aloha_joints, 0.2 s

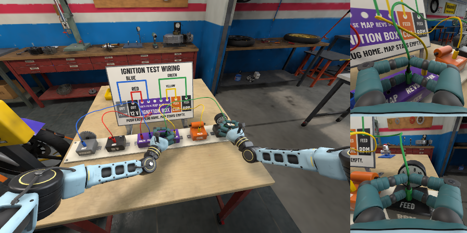R joints 73 62 -119 84 107 46 74, 631 -355 87, 98 19 -3, 19 -98 0, 1, tips 19 -9 107, 19 8 107, -19 13 108, -19 -12 108. L joints 64 18 -107 76 -52 -46 -142, 625 -49 87, 87 -49 -2, -49 -87 -4, 0, tips 19 9 107, 19 -8 107, -19 -13 108, -19 13 108. Torso joints 724. Base. Camera 138 -15 593, 75 -11 -65, -15 -99 0
[1.109, 0.312, -1.863, 1.334, -0.905, -0.800, -2.475, 0.00, 0.019, 0.009, 0.107, 0.019, -0.008, 0.107, -0.019, -0.013, 0.108, -0.019, 0.013, 0.108, 1.266, 1.080, -2.083, 1.471, 1.874, 0.800, 1.289, 0.01, 0.019, -0.009, 0.107, 0.019, 0.008, 0.107, -0.019, 0.013, 0.108, -0.019, -0.012, 0.108, 0.724, 0.000, 0.000, 0.000]

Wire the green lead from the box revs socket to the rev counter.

[1.108, 0.318, -1.865, 1.345, -0.905, -0.805, -2.479, 0.23, 0.019, 0.022, 0.109, 0.019, -0.021, 0.108, -0.019, -0.021, 0.109, -0.019, 0.022, 0.109, 1.265, 1.086, -2.084, 1.479, 1.874, 0.801, 1.285, 0.23, 0.019, -0.021, 0.109, 0.019, 0.022, 0.109, -0.019, 0.022, 0.109, -0.019, -0.022, 0.109, 0.724, 0.000, 0.000, 0.000]
